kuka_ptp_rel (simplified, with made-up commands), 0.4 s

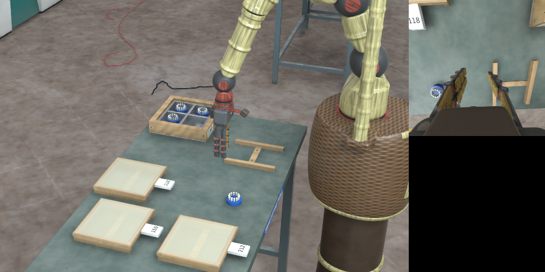R joints -24 21 42 96 -2 20 14, 476 199 109, 1 -1 -100, 21 -98 1, 56. Torso joints 419. Camera -536 1979 1372, 45 -73 -51, -85 -52 0

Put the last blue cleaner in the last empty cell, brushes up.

PTP_REL {A1 -11.32, A2 -1.82, A3 1.11, A4 2.43, A5 -0.23, A6 -1.68, A7 11.02}
